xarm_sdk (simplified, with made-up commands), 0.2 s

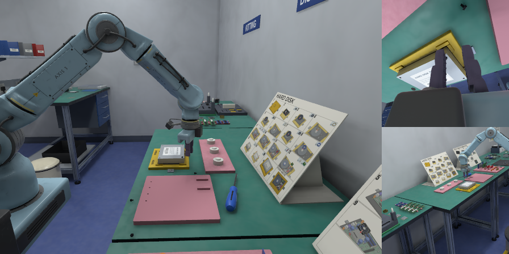R 273 -519 896, 0 0 -100, -94 34 0, 22. Base. Camera -508 -496 1219, 96 -3 -29, -3 -100 0
arm.set_servo_cartesian([272.5, -518.9, 896.2, -180.0, 0.2, -109.7])
arm.set_gripper_position(260)
base.move(0.0, 0.0, 0.0)

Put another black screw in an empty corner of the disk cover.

arm.set_servo_cartesian([269.9, -523.1, 895.2, -179.7, -0.3, -92.7])
